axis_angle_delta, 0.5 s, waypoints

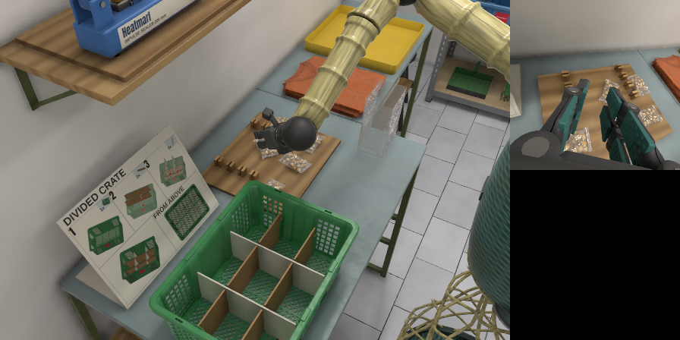R 784 -35 213, 66 -41 -63, -52 -86 2, 28. Camera 234 889 1134, 39 -60 -70, -85 -52 -2

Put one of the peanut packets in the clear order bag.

position: 2.9 -6.7 -4.0; rotation: -0.12 -0.42 -0.90 6.4; gripper: 6.0
